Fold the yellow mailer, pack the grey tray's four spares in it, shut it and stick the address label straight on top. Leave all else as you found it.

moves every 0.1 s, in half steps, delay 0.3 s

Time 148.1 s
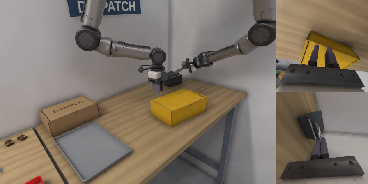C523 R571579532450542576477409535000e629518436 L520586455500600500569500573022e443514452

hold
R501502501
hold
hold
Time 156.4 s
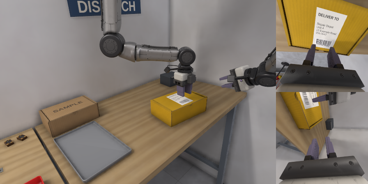C523 R591570433451542576477409536028e605483352 L548583438500600500582500557042e470523446

R500502500500500500540 L443444441500474500500
R500500500500500500535 L446444441500474500500
R500500500 L449448444500476500500
L468468464500484500500
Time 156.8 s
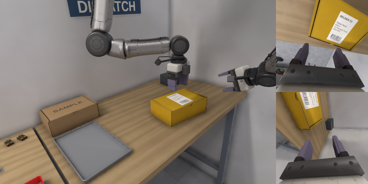C523 R591570433451542576477409536064e605483352 L538570426500600500571500570078e458520437

L486488488
hold
hold
hold
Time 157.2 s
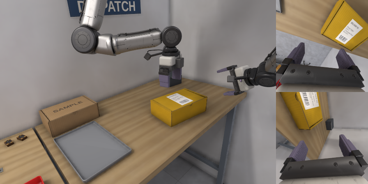C523 R591570432451542576477409536094e605483352 L529561417501600500561500579094e448515427

hold
L503500500
R499502501 L503502500
hold
hold
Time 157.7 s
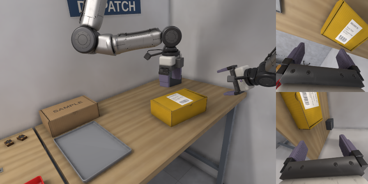C523 R591570433451542576477409536094e605483352 L529561417501600500561500579094e448515427

hold
hold
hold
hold
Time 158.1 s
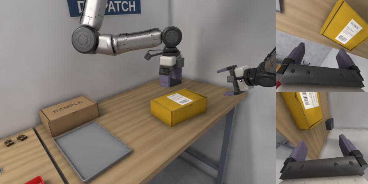C523 R591570433451542576477409536094e605483353 L530561417501600500561500579094e448515427

hold
hold
hold
hold
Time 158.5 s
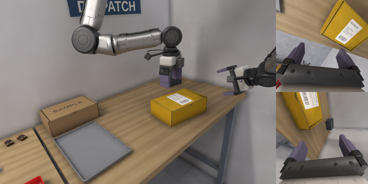C523 R591570433451542576477409536094e605483353 L530561417501600500561500579094e448515427

hold
hold
hold
hold
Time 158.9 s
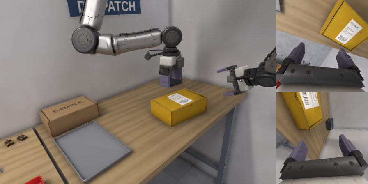C523 R591570433451542576477409536094e605483353 L530561417501600500561500579094e448515427

done
